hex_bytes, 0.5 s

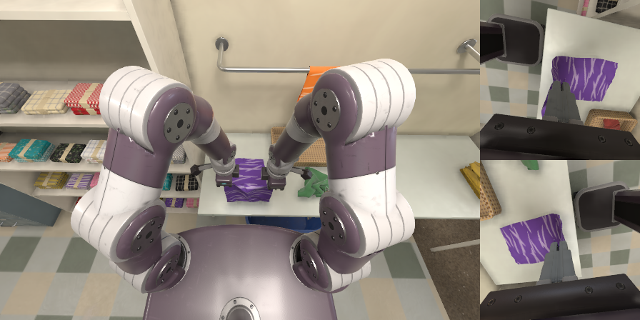R 114 642 302, 0 100 6, -2 6 -100, 2. L -48 639 313, 0 100 7, 2 -7 100, 2. Base. Head 0 57. Camera 877, 0 84 54, 100 0 0

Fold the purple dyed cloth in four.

7F56A9A1479980F7F5F3E805950A2B868808803F3C800800800800800
